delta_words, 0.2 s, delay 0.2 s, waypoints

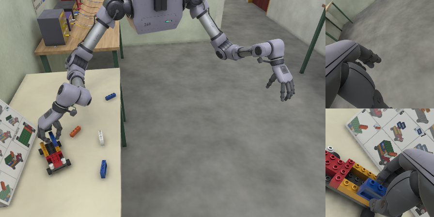R -482 771 759, -5 100 -6, -83 -8 -55, 20, tips 15 29 124, 22 64 125, 5 65 125, -11 40 66, -27 38 59. L 566 712 1021, 0 100 0, -39 0 92, 96, tips 15 12 123, 26 -105 124, 5 -106 125, -16 -106 122, -40 -102 103. Base. Camera 846, 0 62 78, 100 0 0

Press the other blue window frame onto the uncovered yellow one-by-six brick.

R up 41 near 1 tipaway 0t500500500i500501500m500500500r500500500l500500500 L right 0 B500500500
